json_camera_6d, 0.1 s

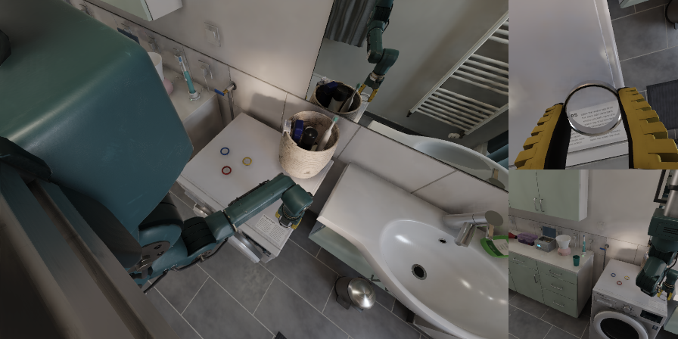R 130 203 736, 2 48 88, 81 51 -30, 53. Base. Camera 1640, 0 -49 -87
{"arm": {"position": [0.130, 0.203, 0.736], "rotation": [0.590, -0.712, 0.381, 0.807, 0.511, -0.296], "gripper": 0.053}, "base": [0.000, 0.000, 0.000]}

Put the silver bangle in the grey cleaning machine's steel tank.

{"arm": {"position": [0.112, 0.160, 0.722], "rotation": [0.590, -0.729, 0.347, 0.807, 0.514, -0.291], "gripper": 0.033}, "base": [0.000, 0.000, 0.000]}
